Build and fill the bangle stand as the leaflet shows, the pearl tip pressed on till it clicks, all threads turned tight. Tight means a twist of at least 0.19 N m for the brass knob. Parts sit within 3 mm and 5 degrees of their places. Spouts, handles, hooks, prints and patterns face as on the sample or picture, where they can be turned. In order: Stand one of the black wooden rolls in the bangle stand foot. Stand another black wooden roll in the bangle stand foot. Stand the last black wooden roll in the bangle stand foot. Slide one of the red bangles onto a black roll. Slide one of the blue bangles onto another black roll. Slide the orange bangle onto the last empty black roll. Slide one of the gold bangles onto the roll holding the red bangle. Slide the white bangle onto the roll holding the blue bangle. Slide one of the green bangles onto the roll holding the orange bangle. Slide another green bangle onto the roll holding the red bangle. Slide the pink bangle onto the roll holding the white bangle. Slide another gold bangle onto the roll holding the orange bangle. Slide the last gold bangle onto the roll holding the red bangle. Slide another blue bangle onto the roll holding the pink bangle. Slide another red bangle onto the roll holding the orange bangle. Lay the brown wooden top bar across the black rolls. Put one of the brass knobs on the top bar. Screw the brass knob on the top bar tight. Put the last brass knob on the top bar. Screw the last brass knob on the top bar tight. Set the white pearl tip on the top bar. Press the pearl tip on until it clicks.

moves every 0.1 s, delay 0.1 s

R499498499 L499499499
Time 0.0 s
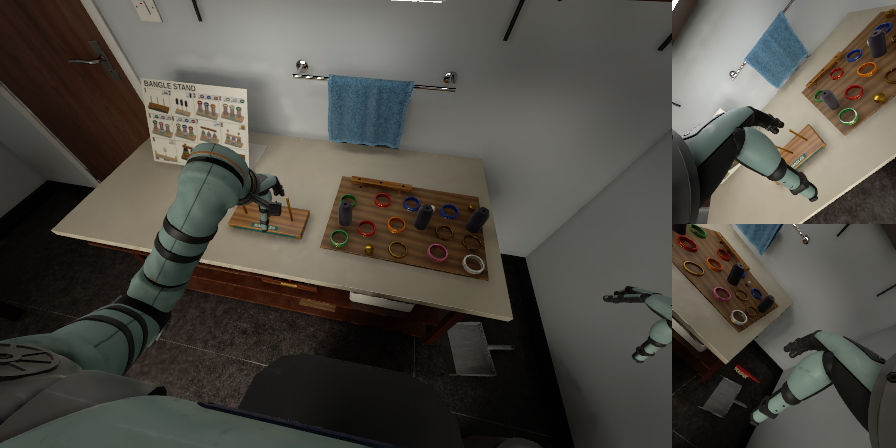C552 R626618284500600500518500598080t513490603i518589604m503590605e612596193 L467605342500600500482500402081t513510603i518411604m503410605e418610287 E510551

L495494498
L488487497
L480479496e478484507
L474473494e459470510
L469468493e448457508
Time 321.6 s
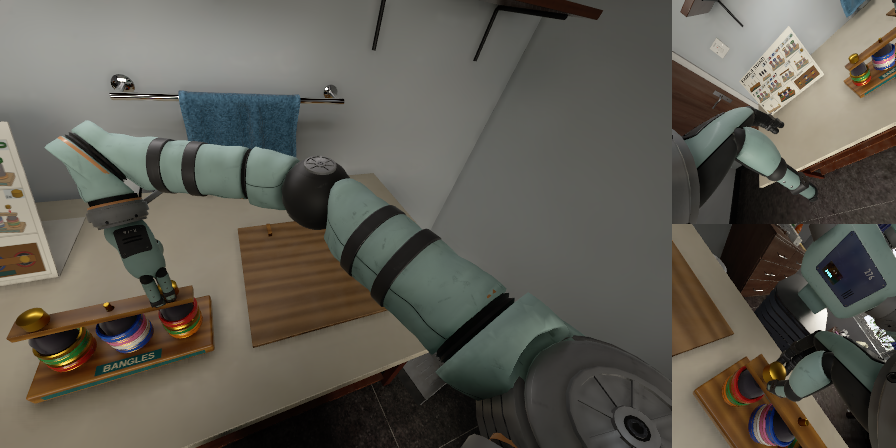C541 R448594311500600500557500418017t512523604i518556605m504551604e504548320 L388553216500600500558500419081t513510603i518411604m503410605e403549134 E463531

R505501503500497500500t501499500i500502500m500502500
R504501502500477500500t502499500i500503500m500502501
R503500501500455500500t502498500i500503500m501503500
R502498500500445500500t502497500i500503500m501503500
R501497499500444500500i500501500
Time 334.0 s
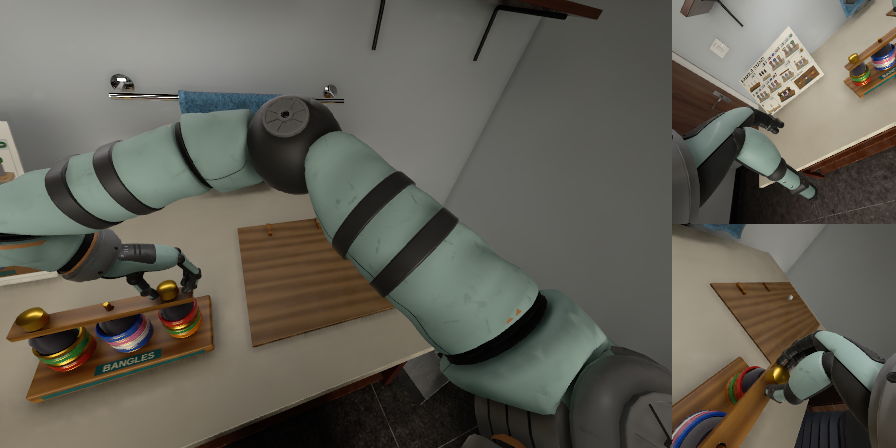C541 R449595312500600500581500559030t512517605i517560605m502560605e497528311 L388553216500600500558500419081t513510603i518411604m503410605e403549135 E463531

R501498499500446500500
R501499499500445500500e525492518
R501499499499446500500
R501498500499446501500i500501500
R501498500499446501500
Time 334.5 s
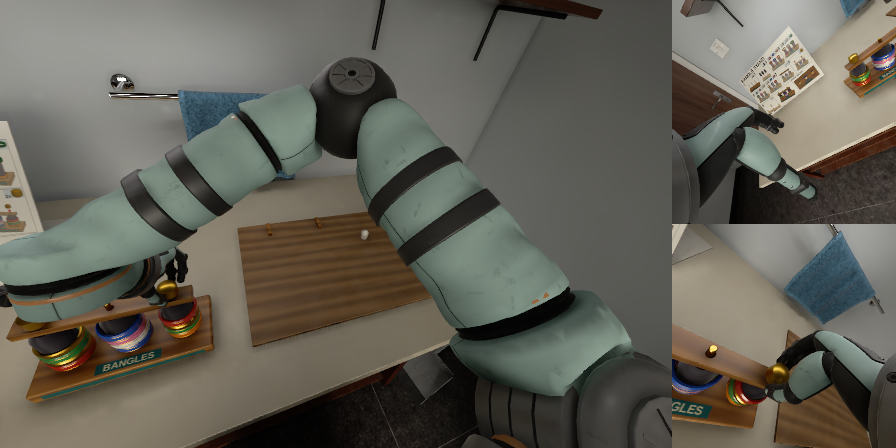C541 R449595312501600500489500599030t512518604i517560605m503560605e510520318 L388553216500600500558500419081t513510603i518411604m503410605e403549135 E463531

R502499499499446500500m500500501
R502499499500446500500
R502499500499446500500
R501499500499449501500
R500498501499469502500
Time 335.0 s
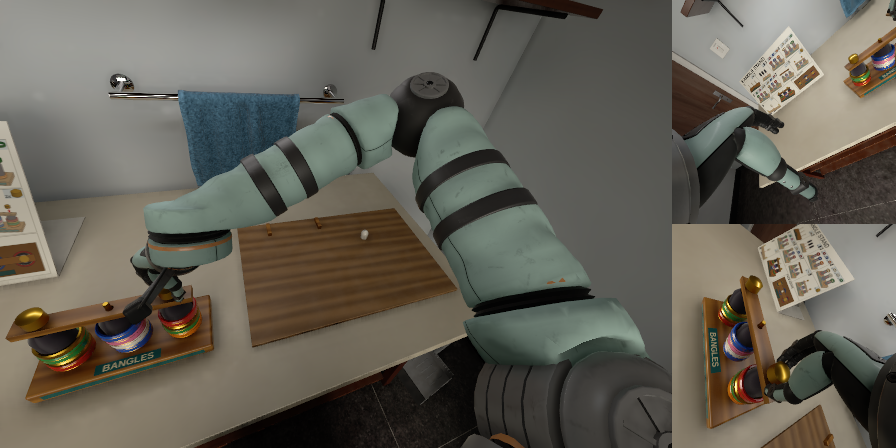C541 R449595311501600501408501540030t512518604i517561605m503561606e532523330 L387553216500600500558500419081t513510603i518411604m503410605e403549135 E463531

R500498502499490501500
hold
hold
R502499500
hold
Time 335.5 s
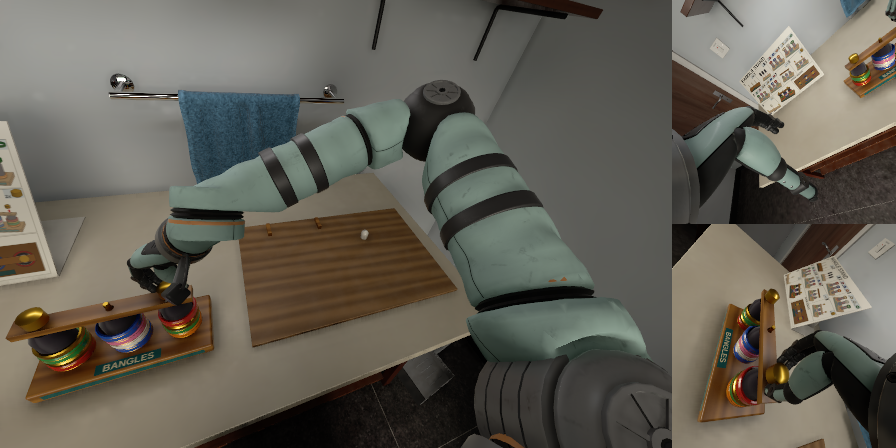C541 R448595311500600500403500522030t512518604i517561605m503561606e537525331 L387553216500600500558500419081t513510603i518411604m503410605e403549135 E463531

Rt500505500i500495500m500494500
hold
Rt500505500m500494500
Rt500505500i500501500
Rt501506499i500496499m500498499
Rt501512497i500491498m500496498
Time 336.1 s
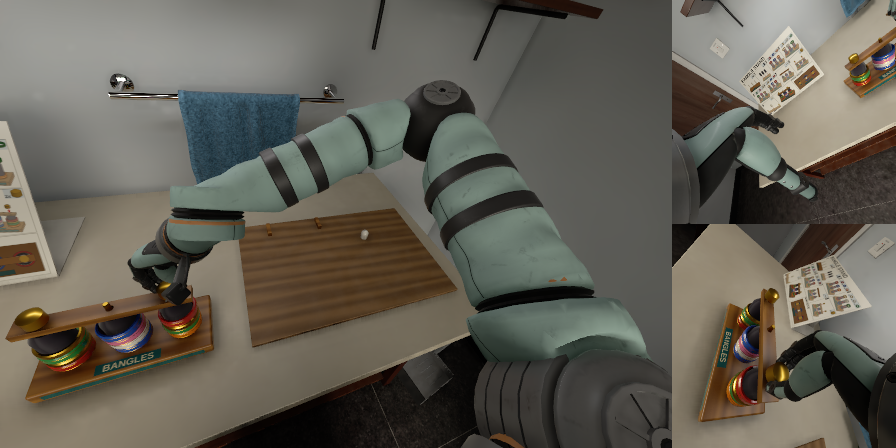C541 R448595311500600500403500523022t512522605i518558605m503555606e537525331 L387553216500600500558500419081t513510603i518411604m503410605e403549134 E463531

R501499499500512500500t502517494i500487496m500494497
R501499499500535499500
R501499500500550500500t502517495i499487497m500493498
R500498500501555501500
R500498500501556500500t504517495i499488497
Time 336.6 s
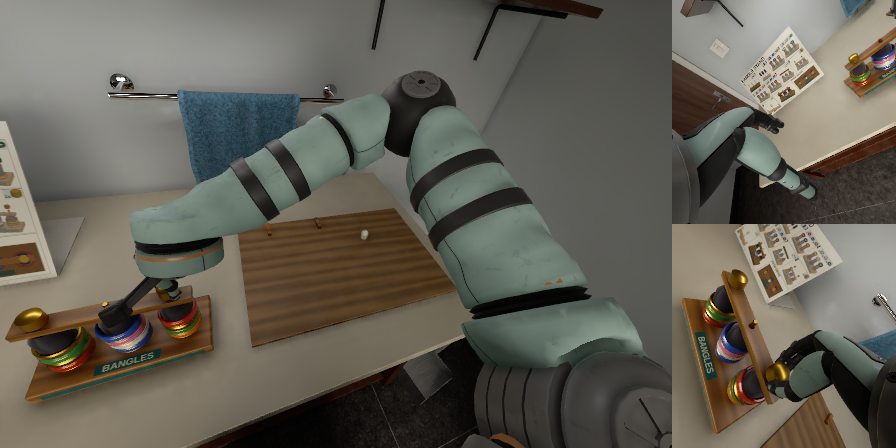C541 R448595312500600499429501570018t511523604i518556605m503553605e529523329 L387553216500600500558500419081t513510603i518411604m503410605e403549134 E463531

R501499501500556500500m501495498
R501499501501556500500
R501499501501556499500
R501499501501556500500
R501499501501556500500
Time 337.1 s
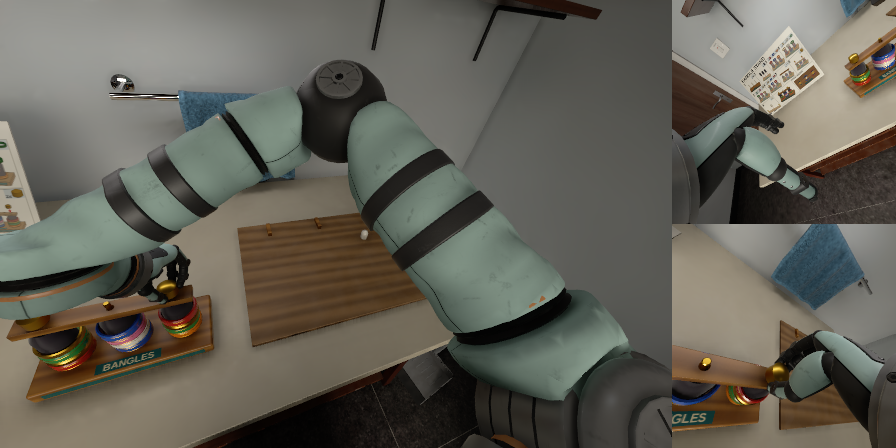C541 R449595312500600499527500596019t511522604i518554605m504552605e507521317 L388553216500600500558500419081t513510603i518411604m503410605e403549135 E463531

R502499501500556500500e477518486
R502499501500555500500
R502499501500555500500t506519494i499491497m500496499
R502499501500556500500
R502499501500556500500
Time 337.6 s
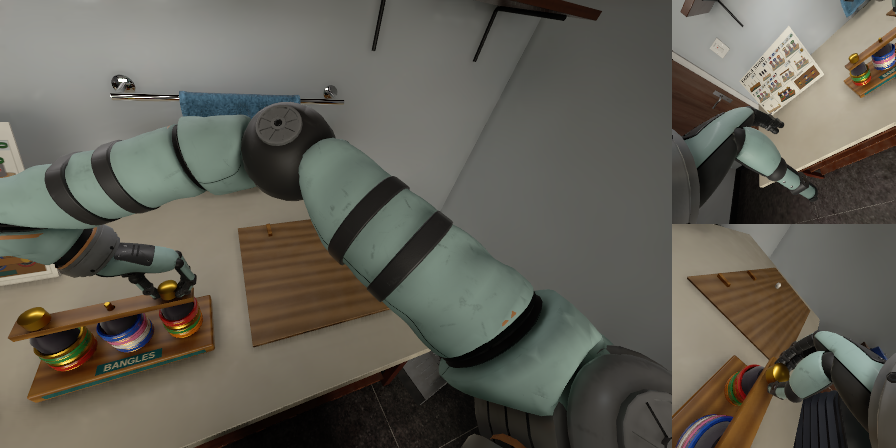C541 R449595312500600500597500524019t510522604i518554605m503553605e496529310 L388554216500600500558500419081t513510603i518411604m503410605e403549135 E463531

R502499501500556500500e503527510
R503499501500556500500t507519494i499490497m500495498
R503499501500556500500
R503499501500543500500
R504499501500521500500
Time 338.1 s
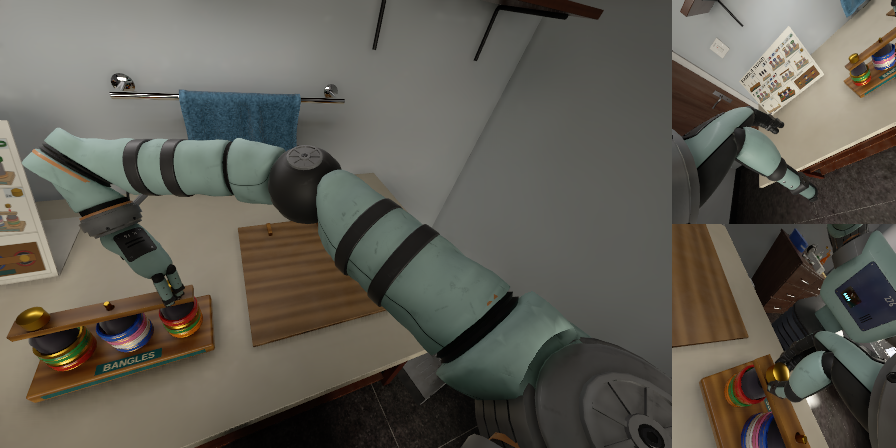C541 R449595311500600500571500429019t511523604i518555605m503553605e501543317 L388553216500600500558500419081t513510603i518411604m503410605e403549135 E463531

hold
hold
hold
R503498500
Rt508519494
hold
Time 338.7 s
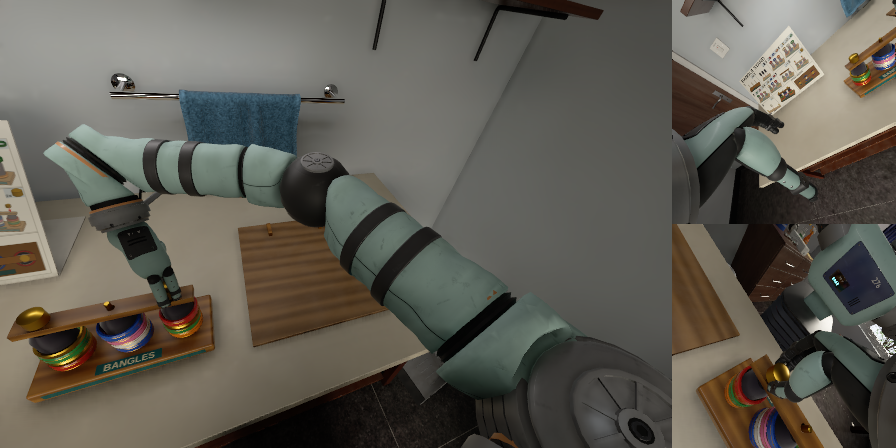C541 R449595311500600500563500422019t511523604i518555605m503553605e504546320 L388553216500600500558500419081t513510603i518411604m503410605e403549135 E463531

hold
Rt504512497i500493498m501497499
R504499501t500502500i500499500m500499500
R504499502t499499500i500501500m500501500
R503499502500496501500t500499500i500502500m500502500
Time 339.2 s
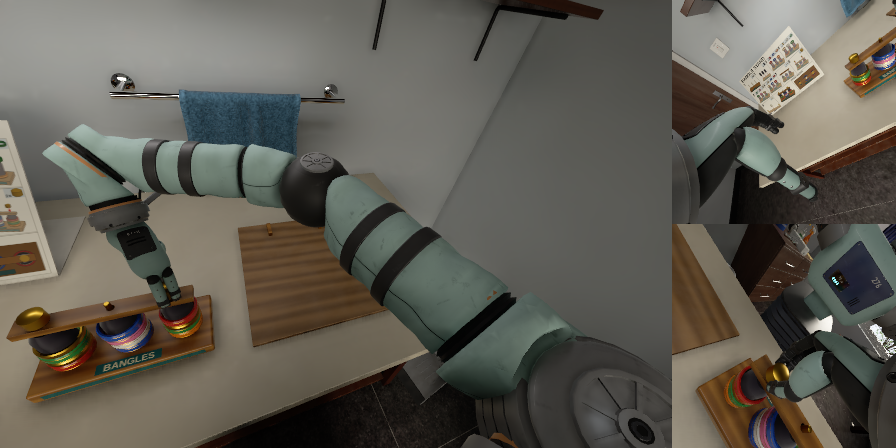C541 R449595311501600500563500422020t511522605i518556605m503553605e504546320 L388553216500600500558500419081t513510603i518411604m503410605e403549135 E463531

R503499501500477501500t501499500i500502500m500503500
R502499500500456500500t501498500i500503500m500503500
R500498500500447500500t501496500i500503500m500506500
R500497499500445500500m500505500
R502498500501444500500t501499500
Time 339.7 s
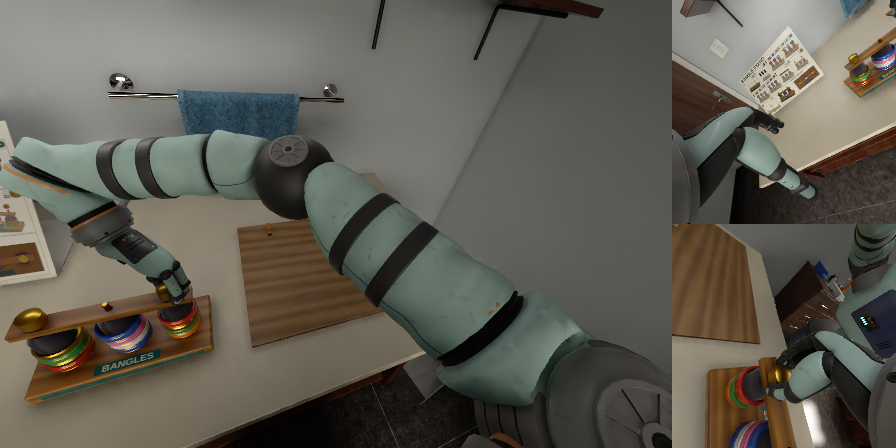C541 R449595312500600500594500467027t512519605i518559605m503558606e496537312 L388553216500600500558500419081t513510603i518411604m503410605e403549134 E463531

R503498500500444500500
R502498500500445500500m501500500e507483502
R501498500500445500500
R500499500500446500500
R501498499500446501500t500501500
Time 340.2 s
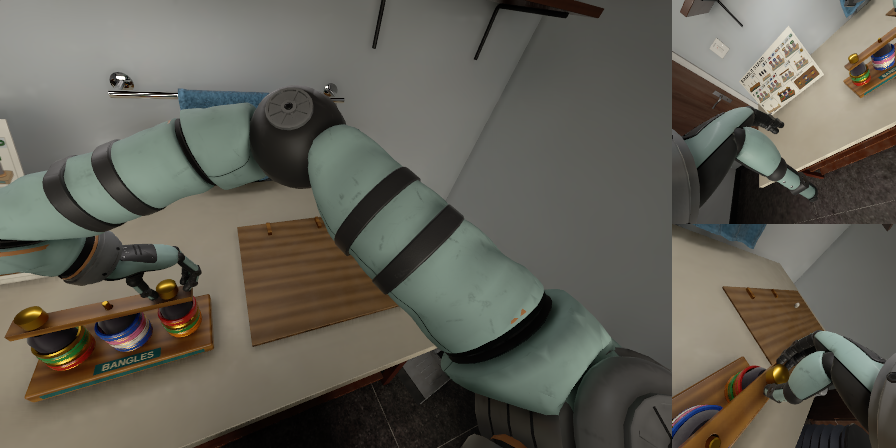C541 R449595312500600500574500567031t513517605i518560605m503561606e499525311 L388553216500600500558500419081t513510603i518411604m503410605e403549135 E463531

R501498499500446501500e527491519
R501499499500446500500
R502499499499446500500
R502499499499446500500
R501498500499446500500
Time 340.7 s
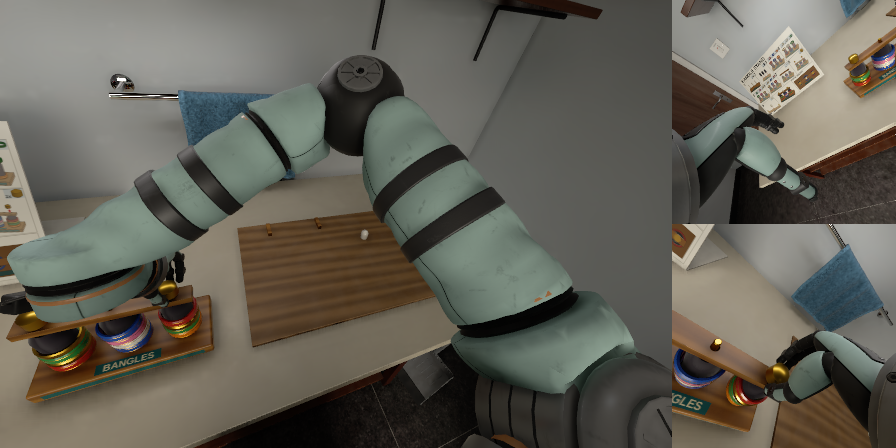C541 R449595312500600500478500598030t513518605i518560605m504561606e514520321 L388553216500600500558500419081t513510603i518411604m503410605e403549135 E463531

R501499500499446500500
R502499500499446501500
R502498500499450501500
R501498501499469501500
R500498501499490501500
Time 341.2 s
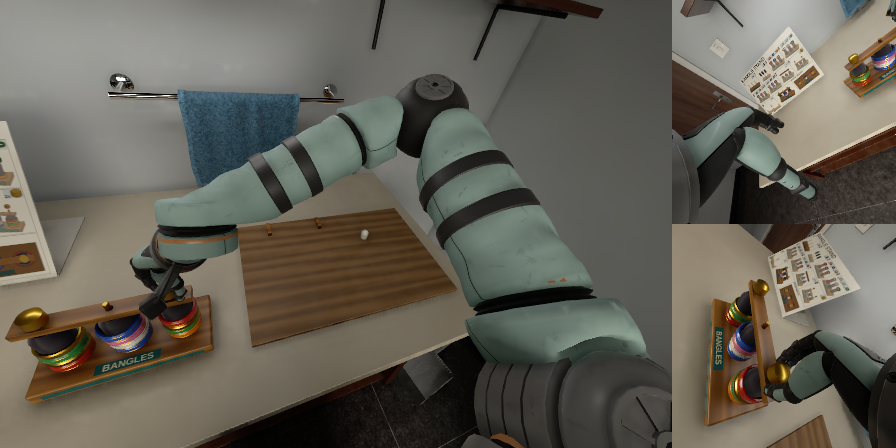C541 R449595311501600501405501532030t513518605i518560605m504561606e535524330 L387553216500600500558500419081t513510603i518411604m503410605e403549134 E463531

hold
hold
hold
hold
R502499500500500500500t500506500i500495500m500494500
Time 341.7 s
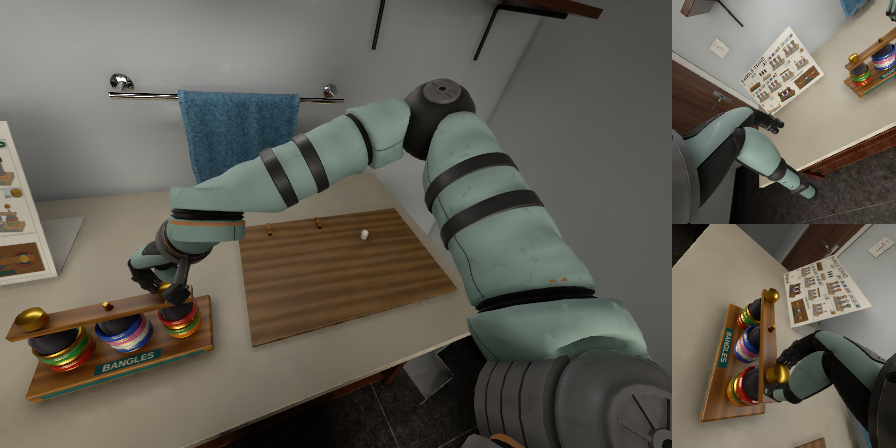C541 R449595311500600500403500523030t513518605i518560605m504561606e536524331 L387553216500600500558500419081t513510603i518411604m503410605e403549134 E463531

hold
R501499500t500506500i500495500m500494500
Rt500502499i500498499m500499499
Rt500508498i500495499m500498499
R502499500500504500500t501514495i500491497m500497498
R502499500500523500500t501517495i499488497m500495498
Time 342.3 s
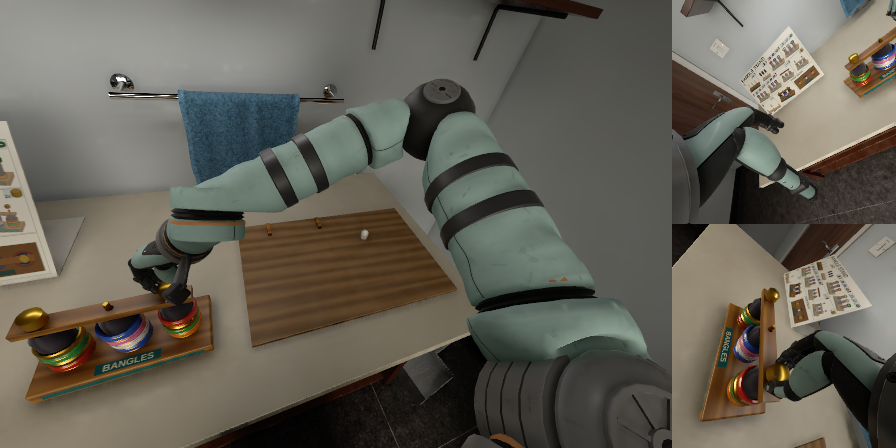C541 R449595311500600500403500523021t513522605i518557605m504556605e536524331 L387553216500600500558500419081t513510603i518411604m503410605e403549134 E463531

R501499500500544500500
R500498500500554500500i499487496m500495498
R500498500501555500500t502516495
R501498501501555500500
R501498501501556500500
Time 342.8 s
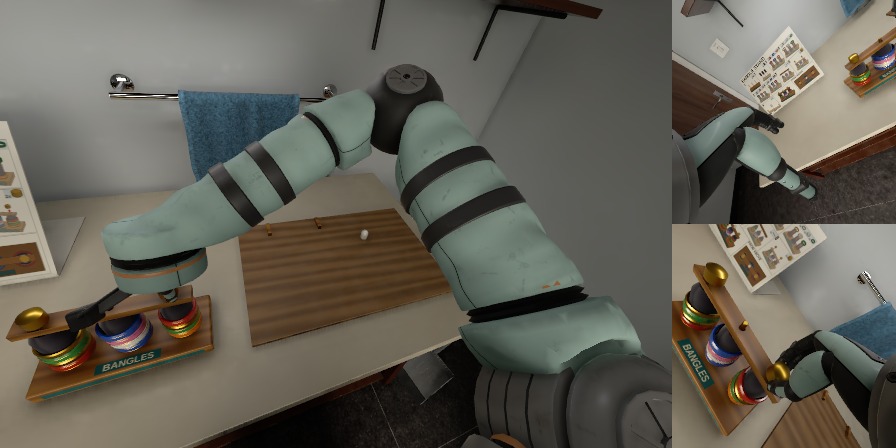C541 R448595312500600499446501584019t511523604i518556605m503554604e522521326 L387553216500600500558500419081t513510603i518411604m503410605e403549135 E463531

R501498501501556500500
R502499501500555500500t504518494i499490497m500497499
R502498502500555500500
R502498502500556499500
R502499501500555500500e478519487
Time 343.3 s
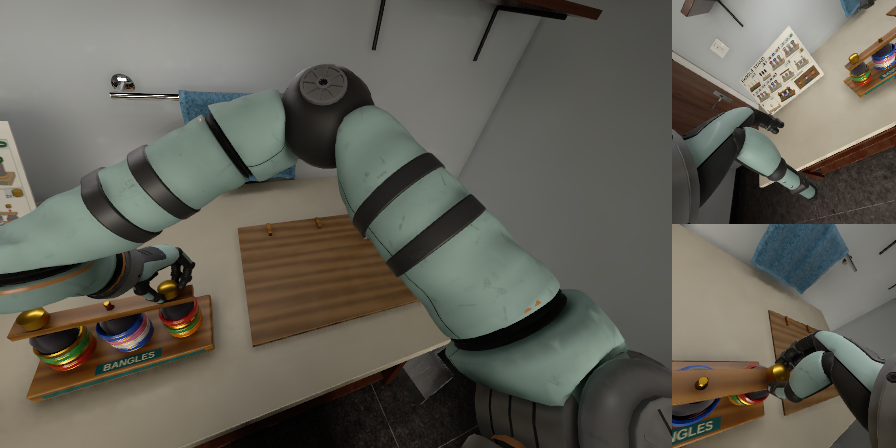C541 R449595312499600500547500588019t511522604i518554605m503553604e503522314 L388553216500600500558500419081t513510603i518411604m503410605e403549135 E463531

R502498501500555500500t506519495
R503498501500555500500
R503499501500555500500
R503499501500555501500
R503499501500555501500e508528515
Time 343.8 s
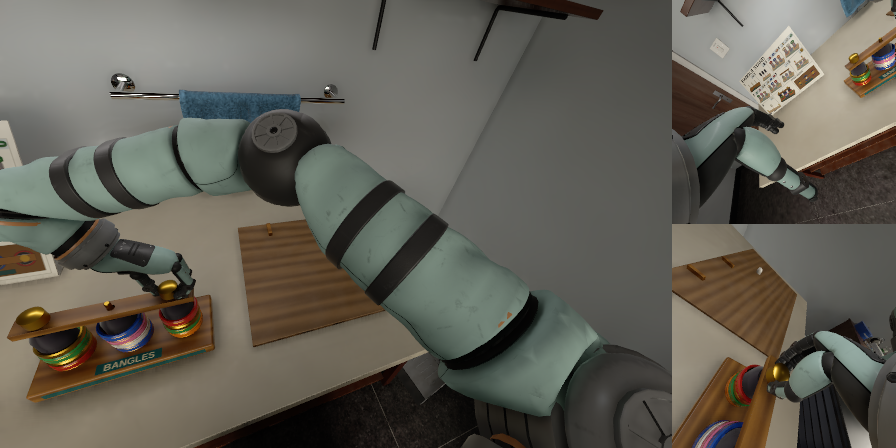C541 R449595312500600501600500503019t511522604i518555605m503553604e495532310 L388553216500600500558500419081t513510603i518411604m503410605e403549135 E463531

R503499501499556501500
R503499501499552500500
R503498501499532500500t506519494
R503498501499512501500
hold
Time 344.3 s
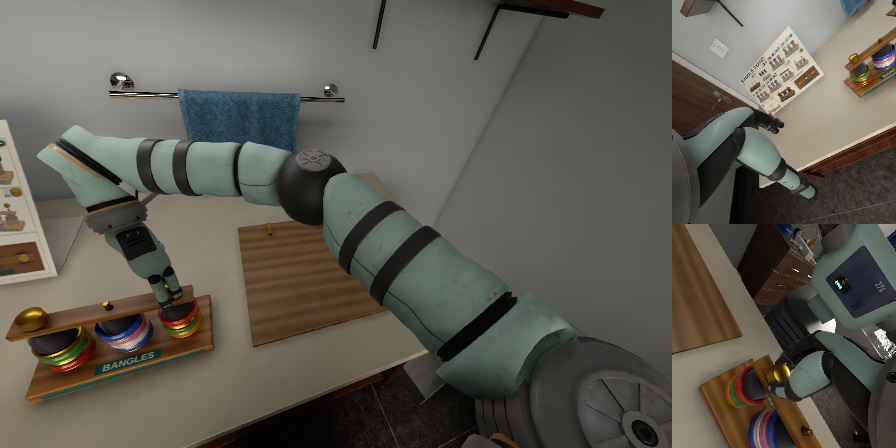C541 R449595311501600501564500423019t510523604i518555605m503554605e503545319 L388553216500600500558500419081t513510603i518411604m503410605e403549134 E463531

hold
R502498500500500500500
Rt507519494
hold
hold
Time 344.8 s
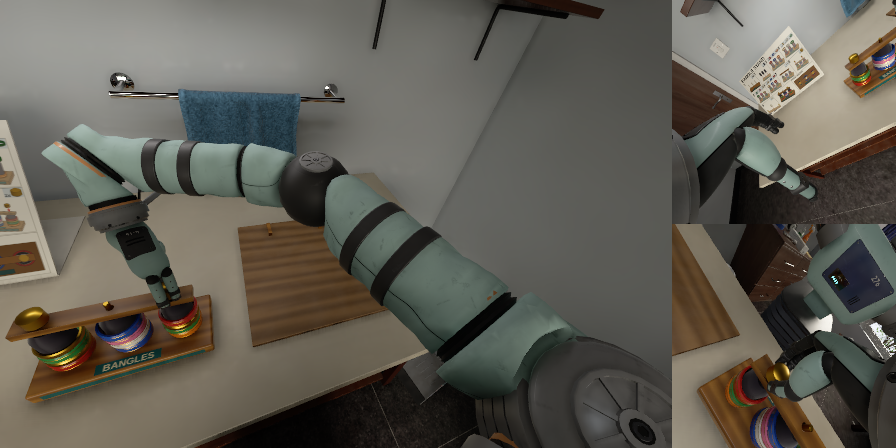C541 R449595311501600501562500422019t511523604i518555605m503554605e503546319 L388553216500600500558500419081t513510603i518411604m503410605e403549134 E463531

R504499500499499501500t506516495i499491497m500497499
R504499501t502507499i500496499m500499500
Rt499500500i500501500m500501500
R503499501500496501500t500499500i500501500m500502500
R503499501500476501500t501499500i500502500m500502500
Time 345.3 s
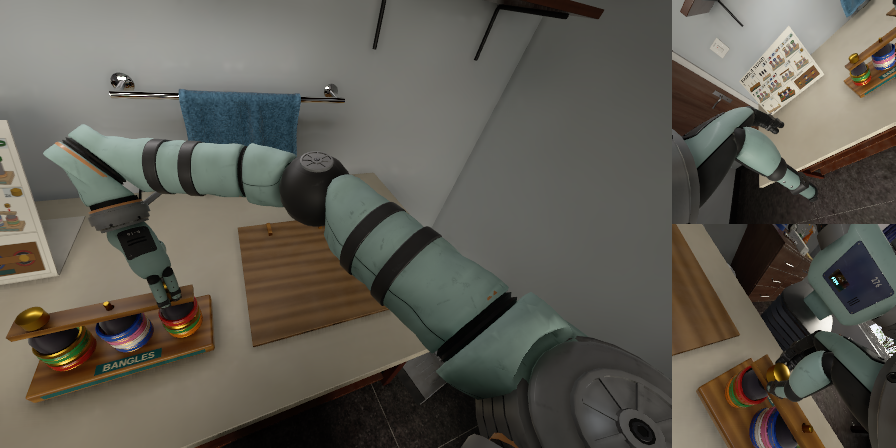C541 R449595311501600500563500422021t511522605i518556605m503554605e504546320 L388553216500600500558500419081t513510603i518411604m503410605e403549135 E463531

R502499500500455501500t501498500i500502500m500503500
R501498500500447500500t501497500i500504500m500503500
R501498500500445500500i500502500
R501498500500444500500t500498499
R502498500500444500500m500501500
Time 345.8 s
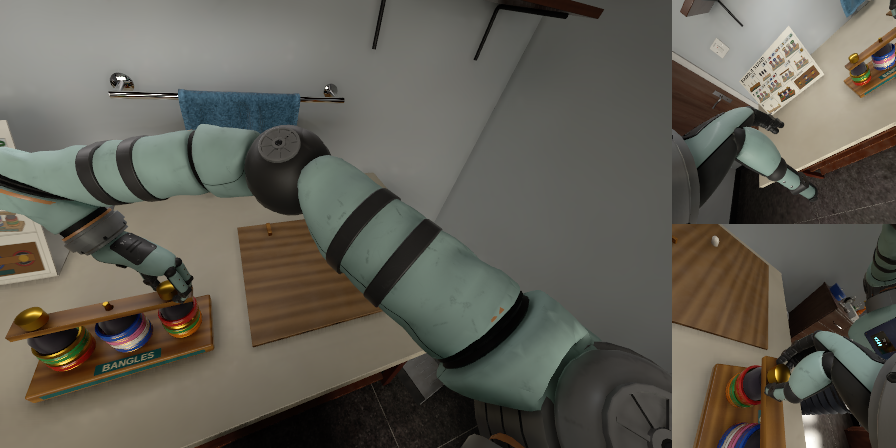C541 R449595312500600500599500488028t512518605i518560605m503559605e496534311 L388553216500600500558500419081t513510603i518411604m503410605e403549135 E463531

R502498500500445500500m501501500e507482501
R501498500500446500500t501500500i500501500
R500498499500446500500m500501500
R501499499500445500500e520488514
R501498500500446501500
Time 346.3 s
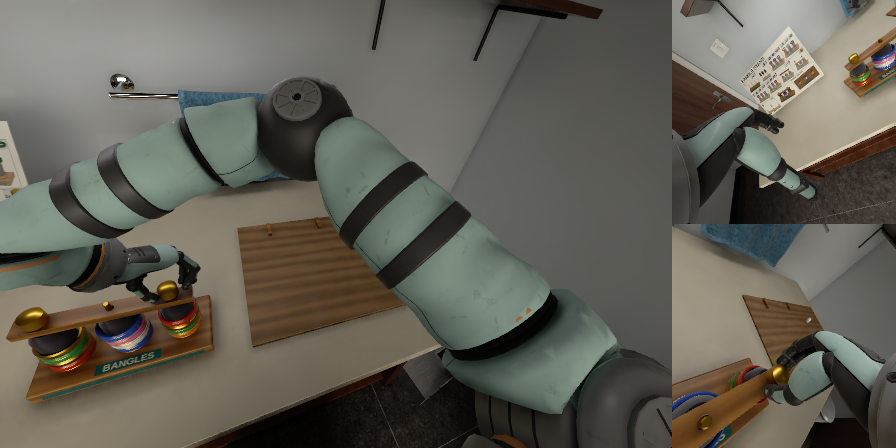C541 R449595312500600500559500581030t512517604i518560605m504560605e500523312 L388553216500600500558500419081t513510603i518411604m503410605e403549135 E463531

R501498500499446501500
R501499499499446500500
R502499499500446500500
R502499499500446500500e542509525
R502499499499446500500
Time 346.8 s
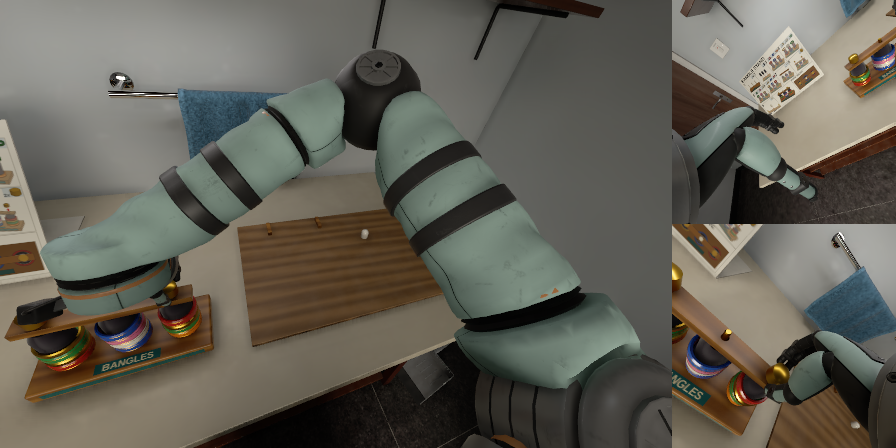C541 R449595311500600500458500591030t513517604i518561605m503560605e518519323 L388553216500600500558500419081t513510603i518411604m503410605e403549135 E463531

R502499500499446500500
R501499501499449501500
R500498501499469501500
R500498501499490501500
hold
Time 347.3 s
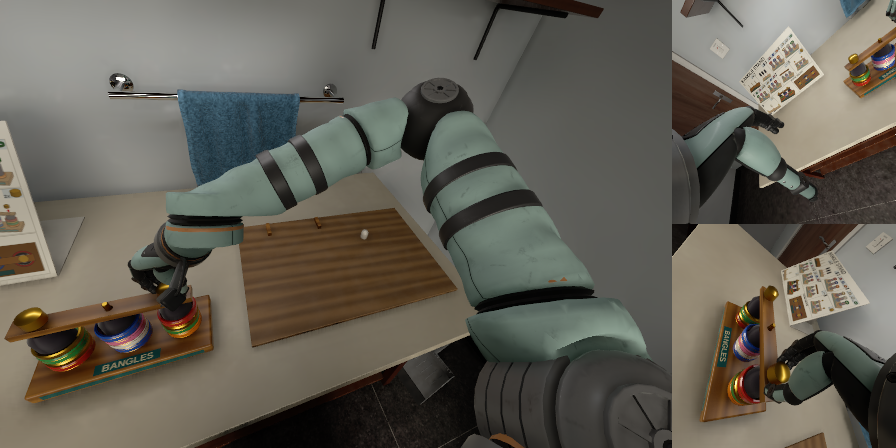C541 R448595311500600501403500524030t513517604i518561605m503560605e536524331 L387553216500600500558500419081t513510603i518411604m503410605e403549134 E463531

hold
Rt500502500i500498500m500498500
Rt500504500i500496500m500496500
Rt500504500i500496500m500496500
R502499500t500504500i500496500m500496500
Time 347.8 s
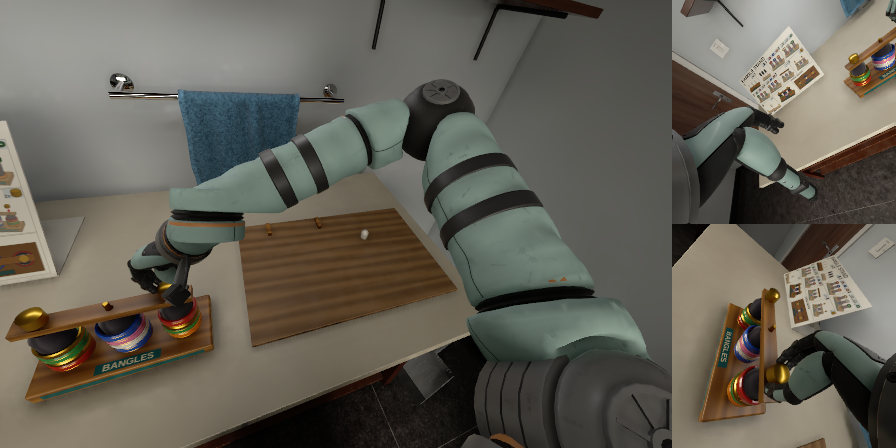C541 R448595311500600500403500523027t513519604i518559605m503559605e536525331 L388553216500600500558500419081t513510603i518411604m503410605e403549134 E463531

Rt500503500i500496500m500496500
R502499500500504500500t500503500i500501500
R502499500500523499500i500497500m501500500
R501499500500544499500t501509498i500493498m501498499
R500498500500554501500t501514496i499488497m501496498
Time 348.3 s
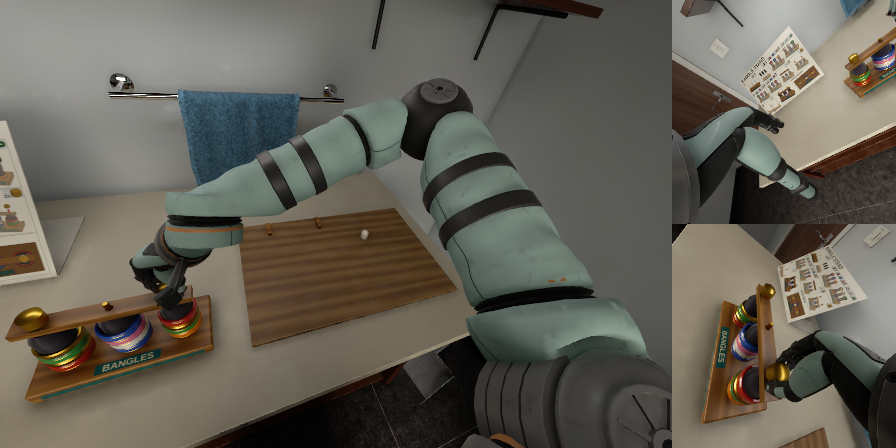C541 R449595311501600500407501537022t513522604i518558606m503555605e534524330 L387553216500600500558500419081t513510603i518411604m503410605e403549134 E463531

R500498500501556501500t502516495i499488496m500495498
R500498500501556500500i499490497
R501498500501556500500t504517495i500489497m500495499
R501498501501556500500
R501498501501556500500
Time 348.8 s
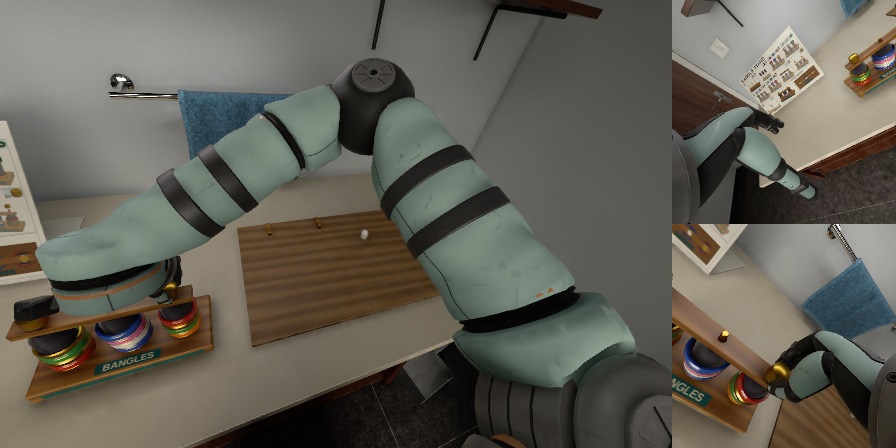C541 R449596312500600499485501599019t511523604i518555605m504554605e513520321 L388553216500600500558500419081t513510603i518411604m503410605e403549135 E463531

R501498501501556500500
R501498501500556500500
R501498501500556500500
R502498502501556500500t506519494
R502498501501555500500e489523496
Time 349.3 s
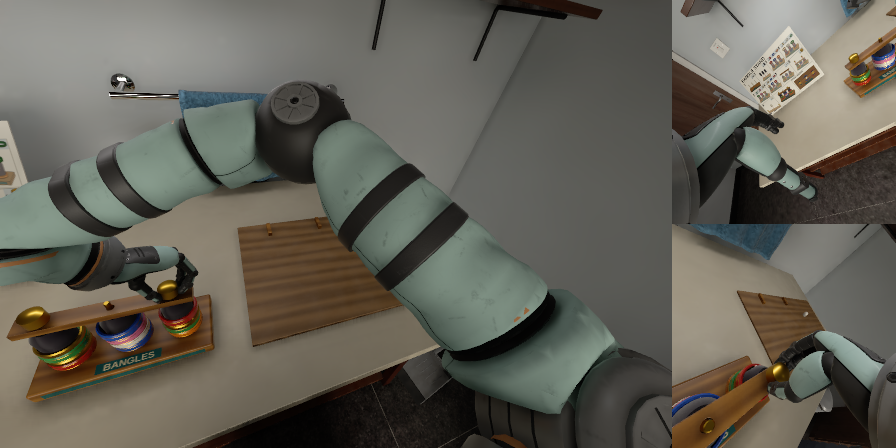C541 R449595312500600499579500561019t510522604i519554605m504553605e498526311 L388553216500600500558500419081t513510603i518411604m503410605e403549135 E463531

R502498501500555500500
R502498502500556501500t507518495
R502499501500556500500
R503499501500556500500
R503499502500552500500
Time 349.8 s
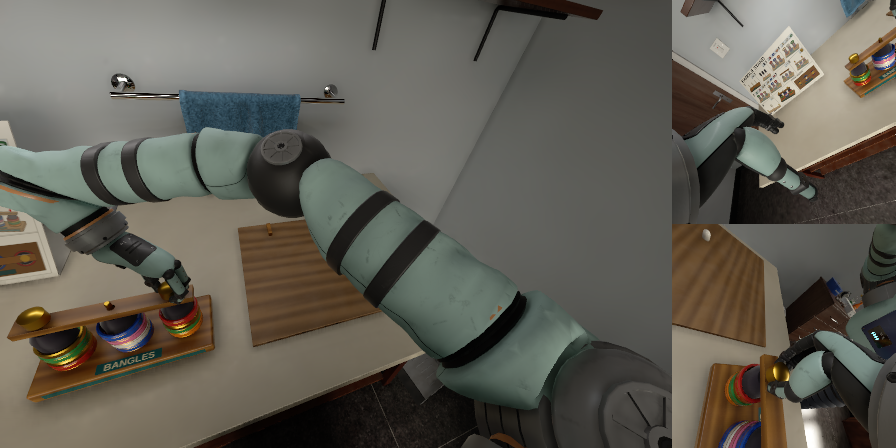C541 R449596311500600500593500462019t511522604i519555605m504554605e497538313 L388553216500600500558500419081t513510603i518411604m503410605e403549135 E463531

R504498502500533500500
hold
Rt508518495m500495498
hold
R503498500
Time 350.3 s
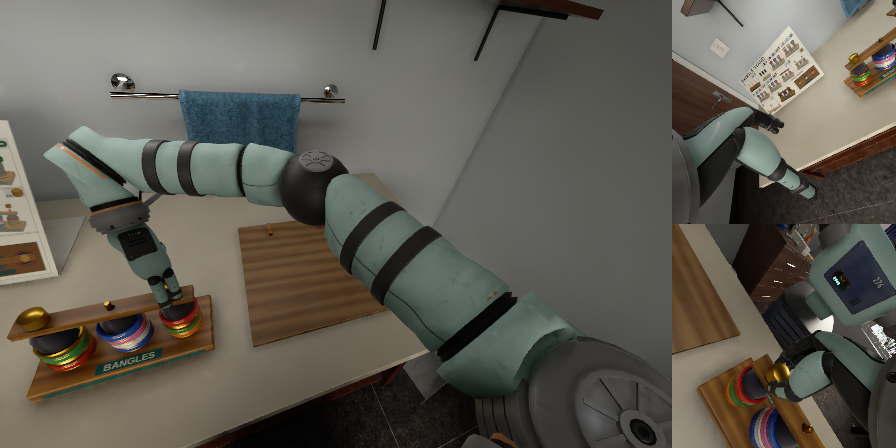C541 R449596311500600500563500422019t511523604i518555605m503554605e504546320 L388553216500600500558500419081t513510603i518411604m503410605e404549135 E463531

hold
R503498500
hold
Rt506516495i499491497m500496498
R504498501t502507499i499496499m500499500
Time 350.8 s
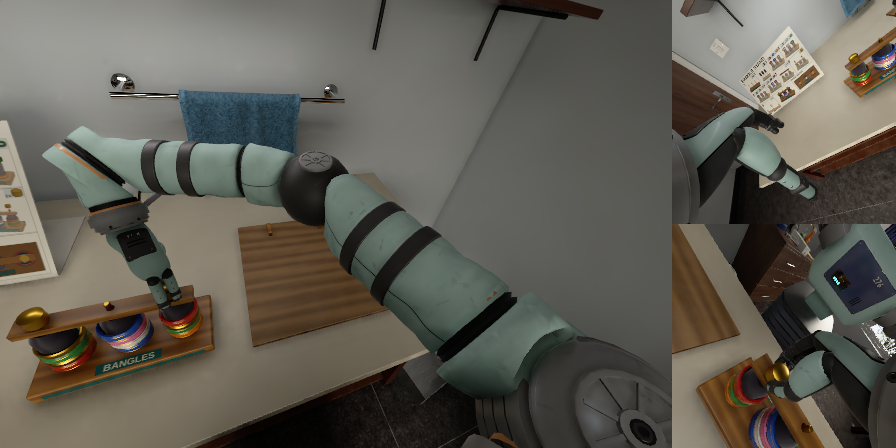C541 R449596311500600500563500423019t513522605i518555605m503553605e503546319 L388553216500600500558500419081t513510603i518411604m503410605e403549135 E463531

R504498502t499500500i500501500m500501500
Rt500499500
R504499501500499500500t501498500i501502500m500502500
R503499501500481500500t501498500i500502500m500502500
R501499500500459501500t501496500i500504500m500504500
